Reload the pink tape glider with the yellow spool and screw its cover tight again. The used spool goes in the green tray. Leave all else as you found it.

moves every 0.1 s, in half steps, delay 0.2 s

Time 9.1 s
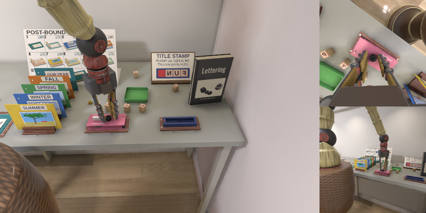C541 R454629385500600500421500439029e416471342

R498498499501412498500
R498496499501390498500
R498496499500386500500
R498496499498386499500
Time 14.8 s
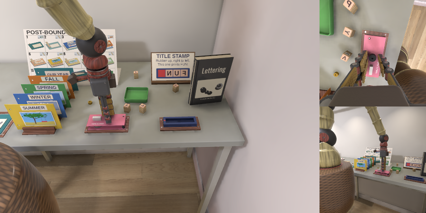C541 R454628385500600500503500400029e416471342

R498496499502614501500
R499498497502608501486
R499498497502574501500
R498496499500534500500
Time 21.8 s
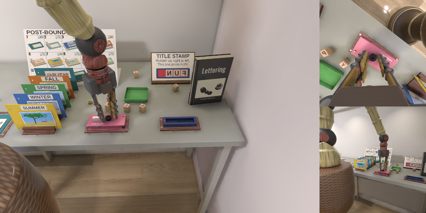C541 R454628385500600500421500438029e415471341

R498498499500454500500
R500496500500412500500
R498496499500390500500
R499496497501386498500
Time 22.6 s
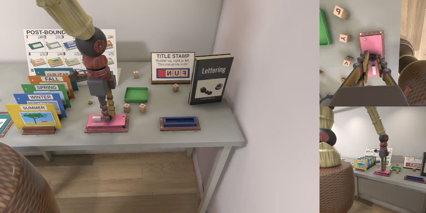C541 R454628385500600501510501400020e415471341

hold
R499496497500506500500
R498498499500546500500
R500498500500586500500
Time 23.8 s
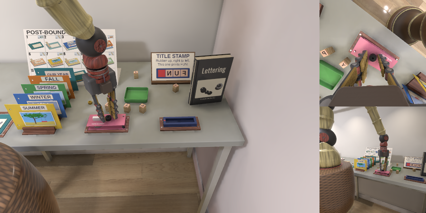C541 R454628385500600500421500439029e416471341

R498496499500454500500
R499498497501412498500
R499498497501390498500
R499496497500386500500
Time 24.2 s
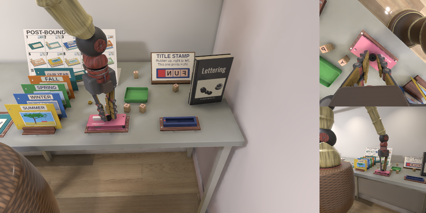C541 R454628385500600500442500418020e415471341

R498498499498386499500
R500496500499392497510
R499496497500426500509
R499498497500466500500
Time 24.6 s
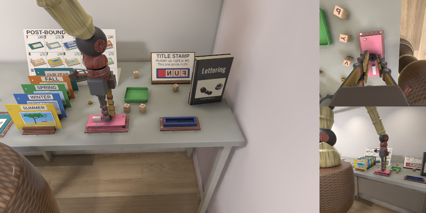C541 R454628385501600500518500402020e415471341

R499498497500490500500
hold
R498496499
hold
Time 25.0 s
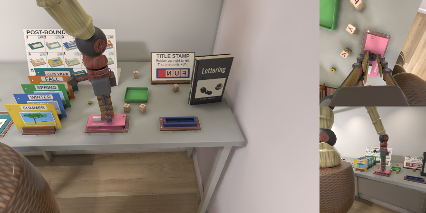C541 R454628385500600500534500406028e415471341

hold
hold
R499498497500546500500
R499498497500592500500
R498498499500614500500
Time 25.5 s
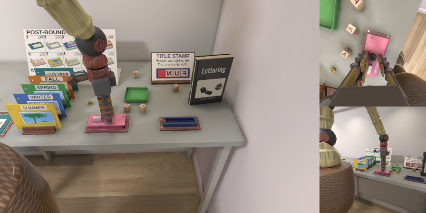C541 R454628385500600500531500405029e415471341

R498496499502614501500
R498496499502614501500
R499496497502608501486
R499498497500574500500
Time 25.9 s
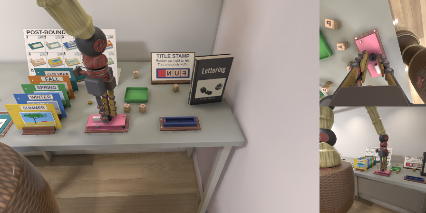C541 R454628385500600500454500411029e415471341

R498498499500534500500
R498498499500510500500
R498496499500494500500
R499496497500454500500
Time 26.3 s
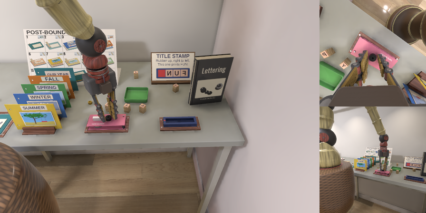C541 R454628385500600500420500440021e415471341

R499496497500412500500
R499496497500390500500
R498496499499386497500
R498496499499386497500
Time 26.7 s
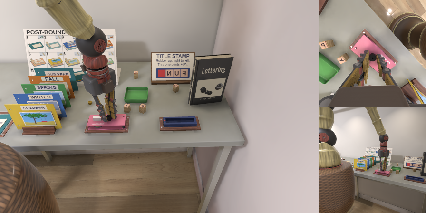C541 R454628385500600500442500418020e415471341

R498496499500392500510
R499496497500426500509
R501496498500466500500
R499496497500490500500
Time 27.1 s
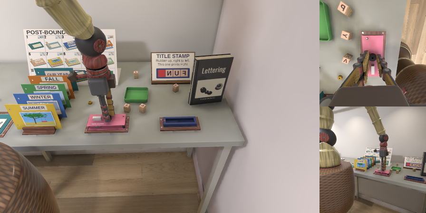C541 R454628385500600500525500403020e415471341

R498498499500506500500
R498498499500546500500
R498498499500588500500
R499496497500610500500
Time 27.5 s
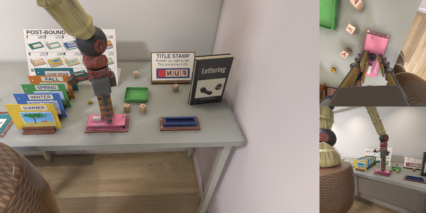C541 R454628385500600500532500405029e415471341

R499496497500614500500
R498496499502614501500
R498498499502608501486
R498498499500574500500
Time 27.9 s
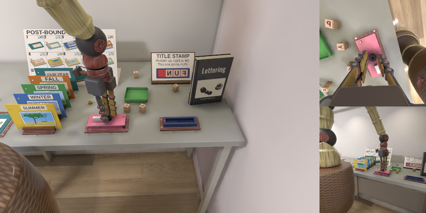C541 R454628385500600500463500407029e415471341

R499498497500534500500
R498496499
R498496499500494500500
R498496499500454500500
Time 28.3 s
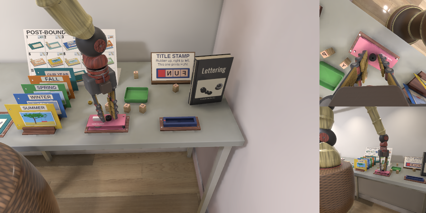C541 R454628385500600500421500439029e415471341

R499496497500414500500
R499496497501390498500
R499496497501386498500
R498496499498384499500
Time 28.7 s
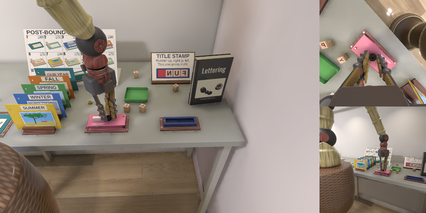C541 R454628385500600500442500419020e415471341

R498498499498392499510
R498496499500426500509
R499496497500466500500
hold
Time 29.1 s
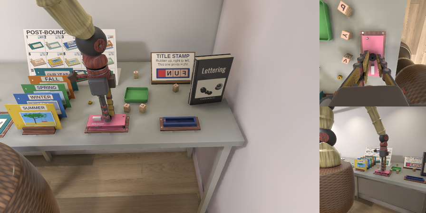C541 R454628385500600500526500403020e415471341

R500496500500506500500
R498498499500546500500
R499498497500588500500
R499498497500610500500
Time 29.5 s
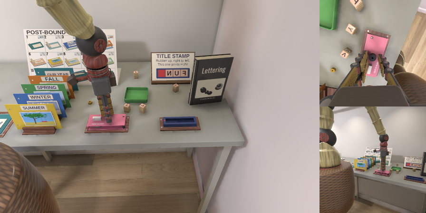C541 R454628385500600500529500404029e415471341

R498496499502614501500
R498496499502614501500
R499496497500608500482
R499498497500574500500
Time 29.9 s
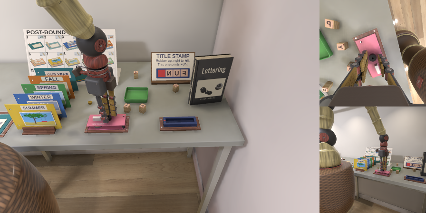C541 R454628385500600500454500411029e415471341

R498498499500534500500
hold
R498496499500494500500
R498496499501454498500
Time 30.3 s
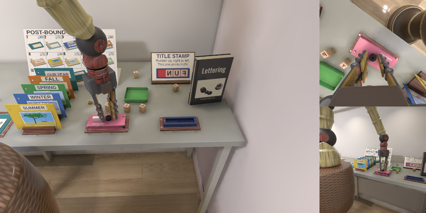C541 R454628385500600500420500440023e415471341

R498496499501414498500
R499496497500390500500
R499496497500386500500
R498496499500386500500
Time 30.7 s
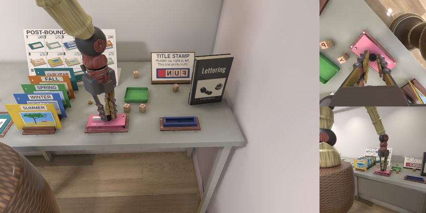C541 R454628385500600500442501419020e415471341

R498496499499392497500
R499492497499426497500
R499488497500466500500
R499488497500490500500
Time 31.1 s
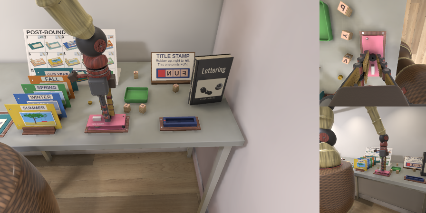C541 R454628385500600500518500402020e415471341

hold
R498496499
hold
hold
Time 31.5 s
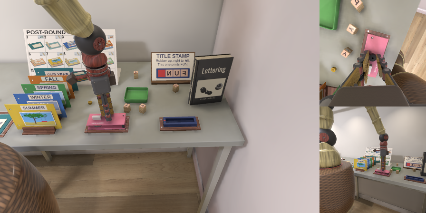C541 R454627385501600500533500406020e415470340

R498500499
R498504499500500500510
R499504497500504500500
R501498498500506500500
R499496497500506500500
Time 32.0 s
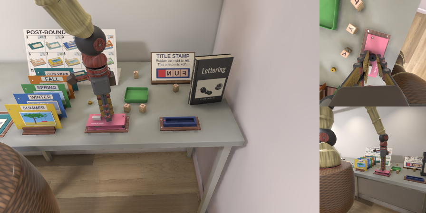C541 R454628385501600500533500406020e415471341

R498498499500510500500
R498498499502544501500
R498496499502584501500
R499496497500606500500
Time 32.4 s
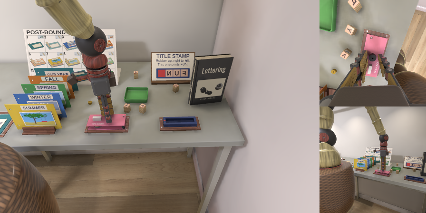C541 R454628385500600500525500403030e415471341

R499498497500612500500
R498498499502612501500
R498496499502606501485
R499496497500570500500
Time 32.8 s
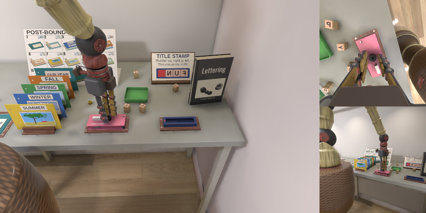C541 R454628385501600500453500412030e415471341

R499496497500532500500
R498498499500510500500
R498498499500496500500
R498498499500454500500
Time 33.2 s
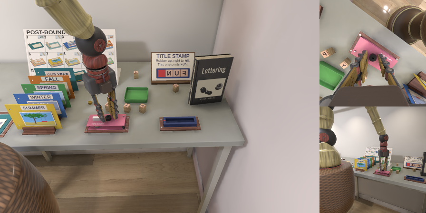C541 R454628385500600500420500440030e415471341

R498496499500412500500
R499496497500390500500
R499496497501386498500
R499496497501386498500
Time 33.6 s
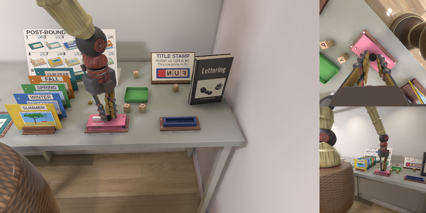C541 R454628385500600500442500418020e415471341

R498496499498392499510
R498496499498426499500
R498496499500464500500
R499496497
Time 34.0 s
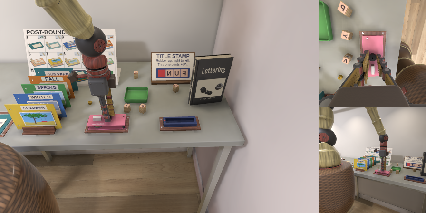C541 R454628385500600500526500403020e415471341

R499498497500506500500
R499498497500546500500
R498498499500588500500
R498496499500610500500
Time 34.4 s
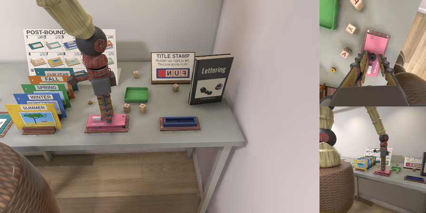C541 R454628385500600500532500405030e415471341

R498496499500614500500
R499496497502614501500
R499496497502608501481
R499498497500574500500
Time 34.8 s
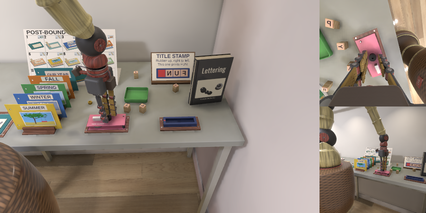C541 R454628385500600500463500407030e415471341

R498498499500534500500
R498498499500510500500
R498496499500496500500
R498496499500454500500
